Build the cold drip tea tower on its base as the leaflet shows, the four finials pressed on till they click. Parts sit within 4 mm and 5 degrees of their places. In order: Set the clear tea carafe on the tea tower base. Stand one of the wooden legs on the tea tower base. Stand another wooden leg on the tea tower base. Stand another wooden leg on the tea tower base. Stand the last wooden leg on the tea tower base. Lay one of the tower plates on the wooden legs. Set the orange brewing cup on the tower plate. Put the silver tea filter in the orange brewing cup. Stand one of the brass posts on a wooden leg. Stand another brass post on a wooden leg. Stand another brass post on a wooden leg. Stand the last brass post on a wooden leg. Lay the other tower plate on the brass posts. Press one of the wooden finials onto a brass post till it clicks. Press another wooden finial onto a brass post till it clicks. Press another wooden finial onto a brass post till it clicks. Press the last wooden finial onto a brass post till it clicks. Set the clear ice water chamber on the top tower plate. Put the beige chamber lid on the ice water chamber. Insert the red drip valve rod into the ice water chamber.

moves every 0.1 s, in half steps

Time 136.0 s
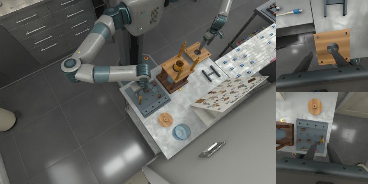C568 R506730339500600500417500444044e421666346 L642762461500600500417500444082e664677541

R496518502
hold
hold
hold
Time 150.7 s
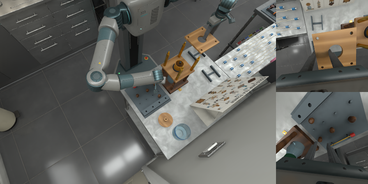C568 R533760376507594533402500519042e446679338 L622707440501600500417501444054e665651511

L444376446e472420420
L439384442e466422414
L429400430499500502500e460426403
L418420420e455434394
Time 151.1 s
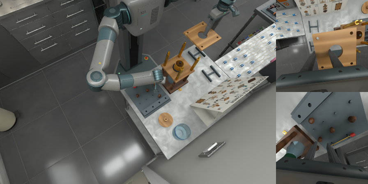C568 R533760377507594533402500519042e446679338 L613688430501600500417501444054e660638498

L408448411e448442383
L401468403e442452378
L398484400e438462377
L400492402e434470378
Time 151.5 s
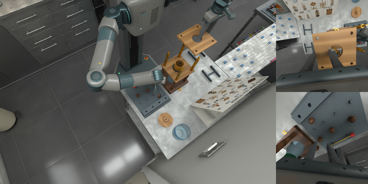C568 R532760376507594533402500519042e446679338 L598681415501600501417501444054e651628479

L405504409e437482387
L417516419e444494400
L438528440e461506426
L462534464
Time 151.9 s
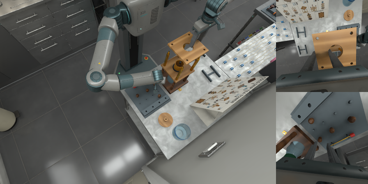C568 R532760376507594533402500519042e446679338 L584683401501600501417501444054e642626462

L482530484
L493524496
L499514502
L500510503
